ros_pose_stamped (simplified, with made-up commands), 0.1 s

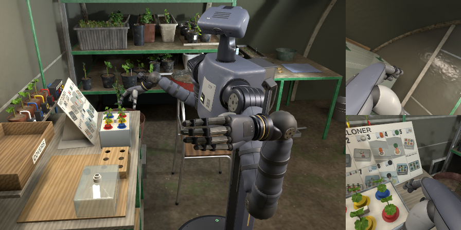R 397 -502 168, 48 33 -81, 58 -81 1, 96, tips 15 -12 123, 24 106 124, 6 106 125, -10 40 66, -21 39 59. L 360 487 529, 86 -49 -13, -50 -79 -36, 96, tips 15 12 123, 21 -106 124, 4 -106 125, -13 -107 122, -28 -104 102. Base. Camera 564 1028 828, -25 -87 -43, -96 27 0
right_pose: {position: {x: 0.3969, y: -0.5016, z: 0.1679}, orientation: {x: -0.906, y: -0.292, z: -0.292, w: 0.089}}
right_gripper: {position: 0.0960}
right_thumb: {thumb_x: 0.0150, thumb_y: -0.0121, thumb_z: 0.1230}
right_index: {index_x: 0.0237, index_y: 0.1056, index_z: 0.1241}
right_middle: {middle_x: 0.0063, middle_y: 0.1064, middle_z: 0.1252}
right_ring: {ring_x: -0.0097, ring_y: 0.0403, ring_z: 0.0664}
right_little: {little_x: -0.0213, little_y: 0.0387, little_z: 0.0595}
left_pose: {position: {x: 0.3600, y: 0.4868, z: 0.5295}, orientation: {x: 0.680, y: -0.324, z: 0.656, w: 0.046}}
left_gripper: {position: 0.0960}
left_thumb: {thumb_x: 0.0150, thumb_y: 0.0120, thumb_z: 0.1231}
left_index: {index_x: 0.0211, index_y: -0.1056, index_z: 0.1242}
left_middle: {middle_x: 0.0040, middle_y: -0.1062, middle_z: 0.1253}
left_ring: {ring_x: -0.0126, ring_y: -0.1069, ring_z: 0.1215}
left_little: {little_x: -0.0281, little_y: -0.1044, little_z: 0.1022}
base: {forward: 0.0000, left: 0.0000, turn_left: 0.000}

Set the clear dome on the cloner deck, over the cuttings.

right_pose: {position: {x: 0.4057, y: -0.4929, z: 0.1743}, orientation: {x: -0.903, y: -0.305, z: -0.289, w: 0.092}}
right_gripper: {position: 0.0912}
right_thumb: {thumb_x: 0.0150, thumb_y: -0.0026, thumb_z: 0.1240}
right_index: {index_x: 0.0236, index_y: 0.0971, index_z: 0.1250}
right_middle: {middle_x: 0.0063, middle_y: 0.1004, middle_z: 0.1252}
right_ring: {ring_x: -0.0098, ring_y: 0.0400, ring_z: 0.0661}
right_little: {little_x: -0.0210, little_y: 0.0387, little_z: 0.0596}
left_pose: {position: {x: 0.3601, y: 0.4867, z: 0.5295}, orientation: {x: 0.680, y: -0.324, z: 0.656, w: 0.046}}
